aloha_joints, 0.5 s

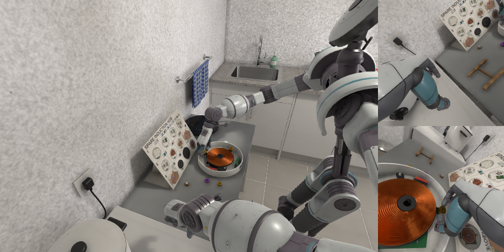R joints 52 40 -61 100 68 -55 -28, 607 -65 825, 2 -1 -100, 30 95 -1, 15, tips 24 34 133, 25 84 136, 9 55 91. L joints 28 93 -44 115 71 -27 14, 522 501 955, 1 0 -100, -95 31 0, 50, tips 21 -10 153, 21 -106 155, 8 -54 93. Torso joints 550. Base. Camera 301 879 1702, 33 -76 -56, -93 -37 -4
[0.494, 1.631, -0.770, 2.004, 1.246, -0.479, 0.251, 0.42, 0.021, -0.010, 0.153, 0.021, -0.106, 0.155, 0.008, -0.054, 0.093, 0.900, 0.706, -1.070, 1.738, 1.194, -0.952, -0.484, 0.13, 0.024, 0.034, 0.133, 0.025, 0.084, 0.136, 0.009, 0.055, 0.091, 0.550, 0.000, 0.000, 0.000]

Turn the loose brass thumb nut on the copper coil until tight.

[0.494, 1.630, -0.770, 2.001, 1.249, -0.479, 0.247, 0.41, 0.021, -0.010, 0.153, 0.021, -0.106, 0.155, 0.008, -0.054, 0.092, 1.081, 0.536, -1.172, 1.422, 1.631, -1.425, -1.503, 0.12, 0.024, 0.033, 0.133, 0.025, 0.083, 0.135, 0.009, 0.055, 0.091, 0.550, 0.000, 0.000, 0.000]
